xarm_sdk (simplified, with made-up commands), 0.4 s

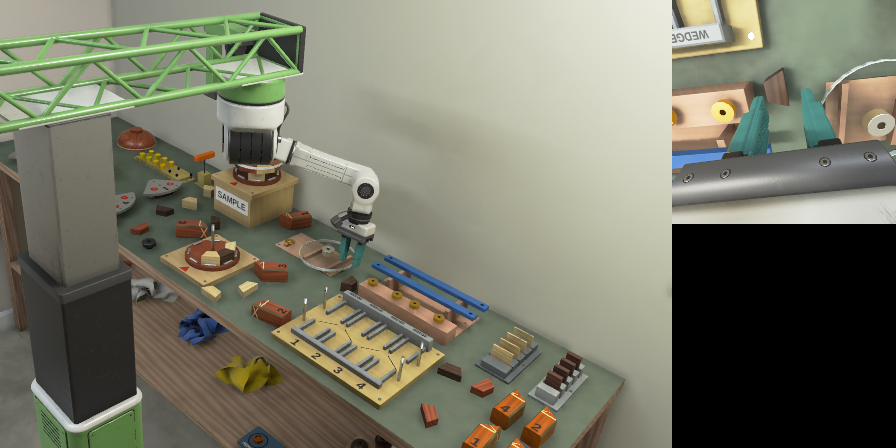R 716 -7 97, -14 -1 -99, -11 99 1, 37. Base. Camera -601 -1085 1126, 66 58 -48, 69 -72 10
arm.set_servo_cartesian([716.2, -6.5, 96.7, 179.6, -7.8, -173.5])
arm.set_gripper_position(334)
base.move(0.0, 0.0, 0.0)

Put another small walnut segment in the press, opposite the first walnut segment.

arm.set_servo_cartesian([725.5, -19.5, 84.0, 179.8, -7.8, -173.4])
